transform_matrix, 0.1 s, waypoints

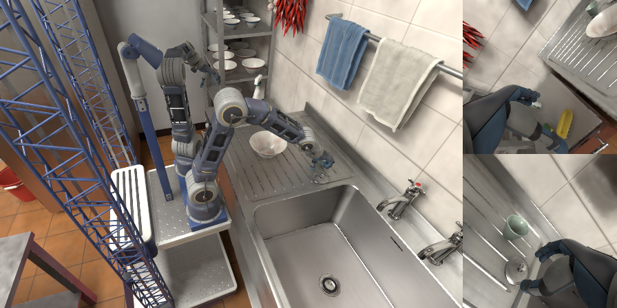R 712 -206 975, 5 -1 -100, 99 -14 5, 46, tips 13 10 104, 20 69 105, 5 69 105, -9 34 56. L 406 421 1119, 0 0 -100, -100 0 0, 81, tips 13 10 103, 18 -89 104, 3 -89 105, -11 -90 102. Camera 111 -768 1725, 24 70 -68, 94 -33 -1
right matrix: 0.138 0.989 0.050 0.712 0.990 -0.138 -0.005 -0.206 0.002 0.050 -0.999 0.975; gripper: 0.046; thumb: 0.013 0.010 0.104; index: 0.020 0.069 0.105; middle: 0.005 0.069 0.105; ring: -0.009 0.034 0.056
left matrix: -0.001 -1.000 -0.002 0.406 -1.000 0.001 -0.001 0.421 0.001 0.002 -1.000 1.119; gripper: 0.081; thumb: 0.013 0.010 0.103; index: 0.018 -0.089 0.104; middle: 0.003 -0.089 0.105; ring: -0.011 -0.090 0.102

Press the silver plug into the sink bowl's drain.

right matrix: 0.134 0.990 0.052 0.718 0.991 -0.134 -0.005 -0.207 0.002 0.052 -0.999 0.962; gripper: 0.036; thumb: 0.013 0.016 0.104; index: 0.020 0.064 0.105; middle: 0.005 0.064 0.105
left matrix: -0.001 -1.000 -0.001 0.406 -1.000 0.001 -0.001 0.421 0.001 0.001 -1.000 1.118
